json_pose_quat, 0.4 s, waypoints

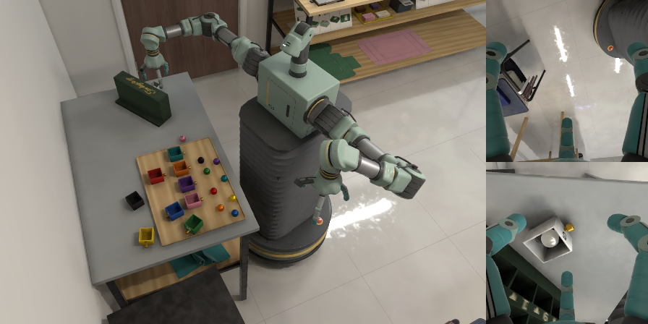R 285 -678 57, 3 1 -100, -71 70 -1, 106, tips 0 -61 147, 52 30 147, -53 30 147. L 300 426 310, 0 0 -100, 0 -100 0, 142, tips 0 82 147, 71 -41 147, -71 -41 147. Base. Camera 974 855 1467, -39 -48 -79, -78 62 1
{"right": {"position": [0.285, -0.678, 0.057], "rotation": [0.016, -0.387, 0.922, -0.001], "gripper": 0.106, "thumb": [0.000, -0.061, 0.147], "index": [0.052, 0.030, 0.147], "middle": [-0.053, 0.030, 0.147]}, "left": {"position": [0.300, 0.426, 0.310], "rotation": [0.001, 1.000, 0.000, -0.001], "gripper": 0.142, "thumb": [0.000, 0.082, 0.147], "index": [0.071, -0.041, 0.147], "middle": [-0.071, -0.041, 0.147]}, "base": [0.000, 0.000, 0.000]}

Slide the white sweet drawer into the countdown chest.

{"right": {"position": [0.283, -0.678, 0.040], "rotation": [0.054, -0.390, 0.919, -0.010], "gripper": 0.086, "thumb": [0.000, -0.049, 0.147], "index": [0.042, 0.024, 0.147], "middle": [-0.044, 0.024, 0.147]}}
